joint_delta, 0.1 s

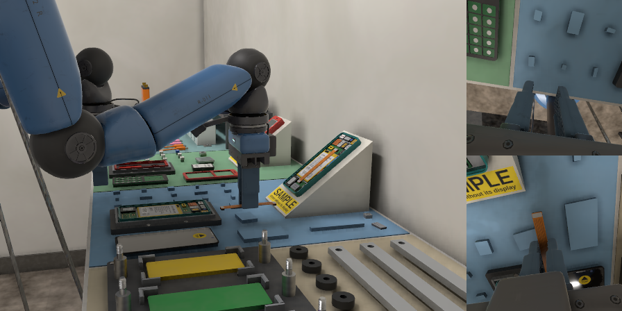R joints -24 8 104 0 -111 24, 443 -56 39, 0 -1 -100, 0 -100 1, 11. L joints -26 -39 142 0 -103 -153, 187 162 39, 0 0 -100, 1 -100 0, 30. Torso joints 699. Base. Camera 224 -891 314, 22 95 -22, 97 -23 0

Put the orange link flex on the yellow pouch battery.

R449451560502487550497 B500500500
